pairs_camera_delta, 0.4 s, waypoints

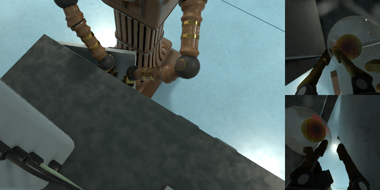R -163 -61 1230, -2 40 92, 37 -85 37, 28. L -135 41 1228, -45 68 58, -81 -58 4, 2. Camera 1271, 4 -37 -93

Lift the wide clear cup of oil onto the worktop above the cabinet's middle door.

R: position x=-5 y=+7 z=+11 rotation rx=+0.6 ry=-0.8 rz=-0.7 | L: position x=+0 y=+0 z=+1 rotation rx=+0.2 ry=+0.0 rz=+0.0 grip=-2
